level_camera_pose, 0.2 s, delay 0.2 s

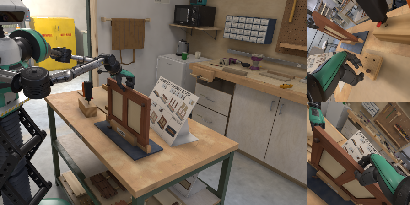R -123 420 1225, 10 99 10, 64 -14 75, 12, tips 21 44 119, 23 73 125, 3 69 124, -10 40 66, -21 39 60. L -224 598 1611, 23 97 0, -6 1 100, 21, tips 16 -31 123, 23 -67 125, 6 -67 124, -10 -40 65, -21 -39 59. Base. Camera 700, 2 37 93, 100 -6 0
R469605556510599510564486575012t500500500i500500500m500500500r500500500l500500500 L444649653523597500494501600021t500500500i500500500m500500500r500500500l500500500 B500500500

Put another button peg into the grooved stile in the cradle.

R469605556510599510565486575000t501527483i499477493m502482492l499500499 L444649653506600500489501599031t499507502i500497501m500496502r500499501l500499501
